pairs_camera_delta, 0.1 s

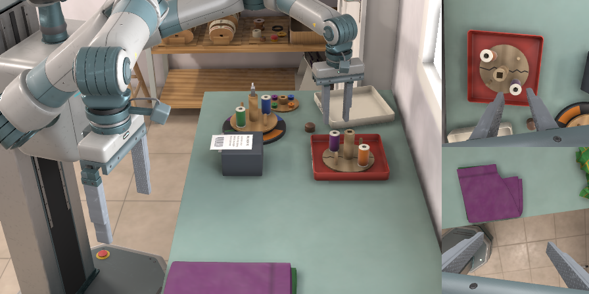R -161 106 1098, 5 84 53, -36 51 -78, 128. L 318 -82 1808, 5 84 54, -99 13 -11, 45. Base. Camera 1031, -5 -84 -53

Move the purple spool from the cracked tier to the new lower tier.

R: position x=+0 y=+0 z=+0 | L: position x=+1 y=+22 z=+14 | base forward=+0 left=+0 turn_left=+0.0
